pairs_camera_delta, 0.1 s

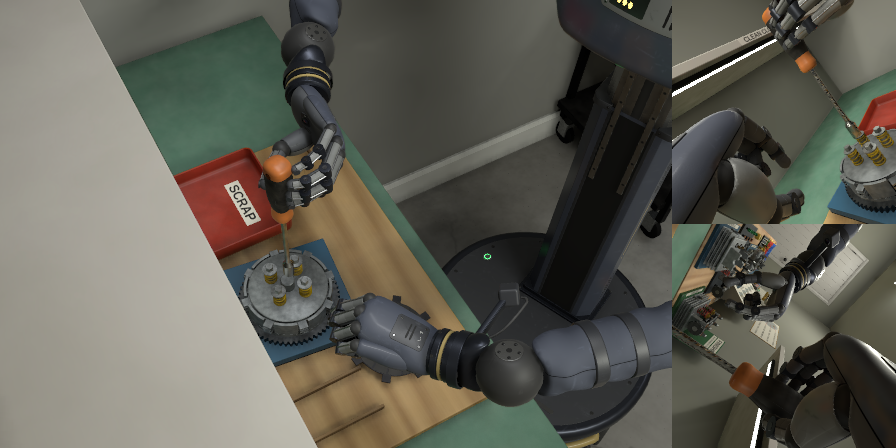R -67 -44 1026, -59 69 -43, 81 49 -32, 27, tips 16 26 124, 21 68 125, 4 69 126, -12 68 122, -28 66 109. L 14 133 1046, -56 23 80, 72 62 32, 13, tips 15 -27 124, 15 -66 125, 7 -43 74, -10 -40 66, -21 -39 60. Base. Camera 1117, 0 -57 -82

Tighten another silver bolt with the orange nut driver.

R: position x=-5 y=+8 z=-4 rotation rx=+0.0 ry=-7.7 rz=-11.1 grip=-15 thumb thumb_x=+0 thumb_y=+22 thumb_z=-7 index index_x=+0 index_y=-12 index_z=-3 middle middle_x=+0 middle_y=-4 middle_z=-1 ring ring_x=+0 ring_y=-5 ring_z=-1 little little_x=+0 little_y=+1 little_z=+0 | L: position x=+1 y=+0 z=+0 grip=+1 thumb thumb_x=+0 thumb_y=+0 thumb_z=+0 index index_x=+0 index_y=+0 index_z=+0 middle middle_x=+0 middle_y=+0 middle_z=+0 ring ring_x=+0 ring_y=+0 ring_z=+0 little little_x=+0 little_y=+0 little_z=+0 | base forward=+0 left=+0 turn_left=+0.0
